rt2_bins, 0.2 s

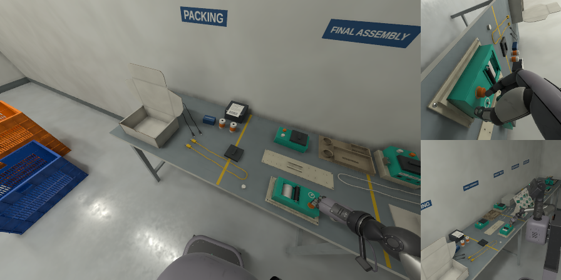R 371 -313 75, 41 -17 -90, 43 90 2, 13, tips 13 21 105, 13 57 106, 5 36 60, -8 34 54. Base. Camera 122 20 620, 61 19 -77, 30 -95 0

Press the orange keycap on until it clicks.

0 128 128 122 128 128 128 214 128 128 128 128 128 128 128 128 129 128 128 129 128 128 128
